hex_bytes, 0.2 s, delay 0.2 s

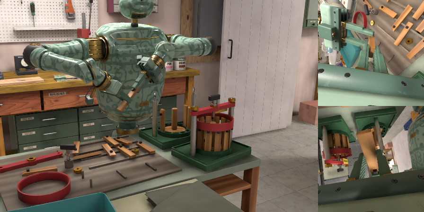R -125 328 1304, 56 61 56, -70 0 71, 25. L -86 292 1342, -54 65 -54, 46 76 46, 11. Base. Camera 570, 0 26 96, 100 -1 0

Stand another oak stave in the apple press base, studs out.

8027F87F18008008009E77FC8057FE7FC7F0812FFF800800800
